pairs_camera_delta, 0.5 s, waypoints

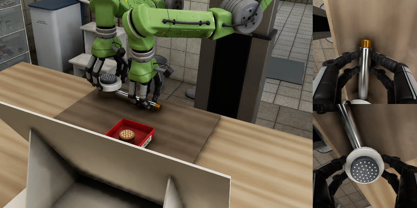R -153 -74 1034, -4 86 51, -77 30 -57, 67, tips 18 -42 146, 18 40 147, -18 41 146, -18 -42 146. L -31 -11 982, 4 79 62, -50 55 -67, 18, tips 18 18 147, 18 -16 146, -18 -17 146, -18 17 146. Base. Camera 1383, 4 -86 -51

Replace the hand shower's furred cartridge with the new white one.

R: position x=+0 y=+0 z=-1 rotation rx=+0.1 ry=-5.5 rz=-3.1 grip=-15 thumb thumb_x=+0 thumb_y=+20 thumb_z=-3 index index_x=+0 index_y=-28 index_z=-6 middle middle_x=+0 middle_y=-28 middle_z=-6 ring ring_x=+1 ring_y=+30 ring_z=-6 | L: position x=+0 y=-1 z=+1 rotation rx=+0.1 ry=-0.1 rz=-0.1 grip=-15 thumb thumb_x=+0 thumb_y=-20 thumb_z=-9 index index_x=+0 index_y=+23 index_z=-11 middle middle_x=+0 middle_y=+26 middle_z=-12 ring ring_x=+0 ring_y=-25 ring_z=-12
